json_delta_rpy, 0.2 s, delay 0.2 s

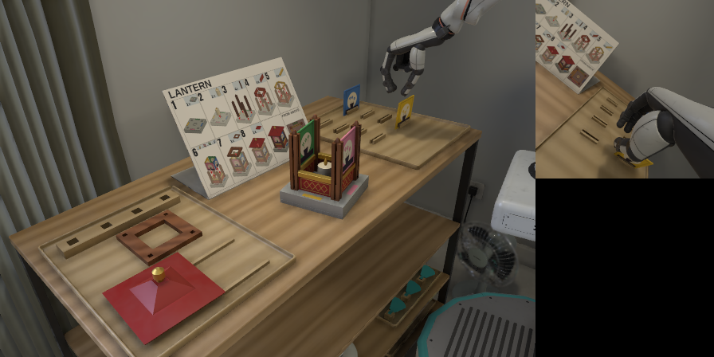R 533 -194 170, 12 0 -99, 98 -12 12, 20, tips 21 46 177, 34 87 178, 9 87 178, -14 57 93, -30 55 85. Base. Camera 130 1059 585, 51 -70 -49, -82 -56 -6

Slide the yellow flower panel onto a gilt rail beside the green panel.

{"arm": {"position": {"x": 2.1, "y": -35.0, "z": -10.4}, "rotation": {"roll": 0.1, "pitch": -0.1, "yaw": -0.8}}}
